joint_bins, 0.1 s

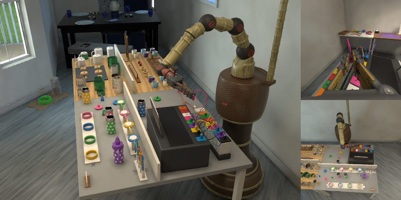R joints 15 32 36 68 71 89 43, 682 98 322, 3 97 -24, 100 -3 0, 11. Torso joints 287. Base. Camera 1839 1162 1102, -55 -69 -47, -78 63 -1

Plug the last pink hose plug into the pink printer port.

128 138 128 122 128 127 125 1 128 128 128 128
